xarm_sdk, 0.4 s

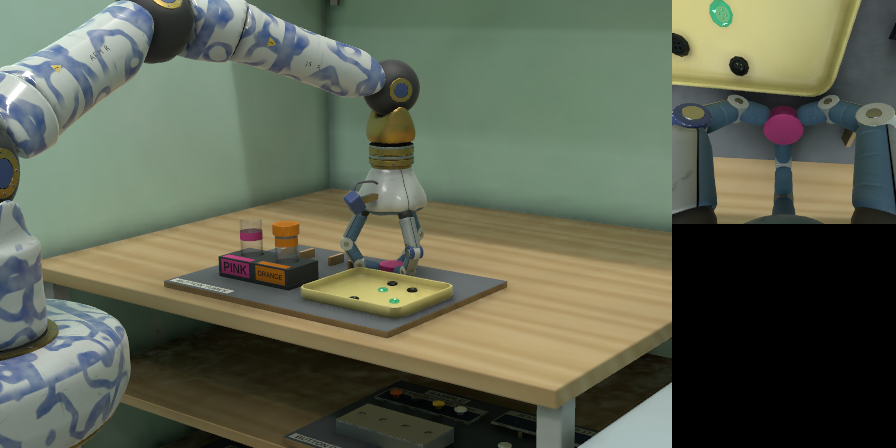R 649 7 10, -1 1 -100, 29 96 0, 29, tips 0 -23 131, 19 11 132, -21 11 131. Base. Camera -382 -1025 406, 65 72 -22, 74 -67 -3
arm.set_servo_cartesian([649.1, 6.9, 10.1, 179.8, -0.5, 163.2])
arm.set_gripper_position(174)
arm.move_thumb(0.0, -22.6, 131.5)
arm.move_index(19.0, 10.5, 131.6)
arm.move_middle(-20.5, 11.1, 131.1)
base.move(0.0, 0.0, 0.0)

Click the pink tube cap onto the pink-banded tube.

arm.set_servo_cartesian([622.1, 40.3, 54.0, 180.4, -4.6, 157.8])
arm.set_gripper_position(84)
arm.move_thumb(0.0, -5.1, 120.0)
arm.move_index(-5.1, -2.6, 112.5)
arm.move_middle(3.4, -2.1, 113.1)
